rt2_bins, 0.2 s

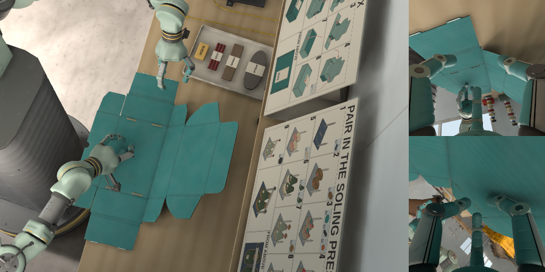R 448 56 38, 25 74 -62, -92 -1 -39, 27, tips 0 -20 147, 23 13 149, -16 10 147. L 510 292 103, 11 -42 -90, 94 34 -4, 73, tips 0 45 146, 39 -22 146, -39 -22 146. Base. Camera 804 -391 1593, -8 34 -94, 94 33 4

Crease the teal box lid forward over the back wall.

0 137 121 134 111 151 111 174 128 128 128 127 128 129 128 128 128 105 112 123 154 118 87 124 128 128 128 128 128 128 128 128 128 128 128 128
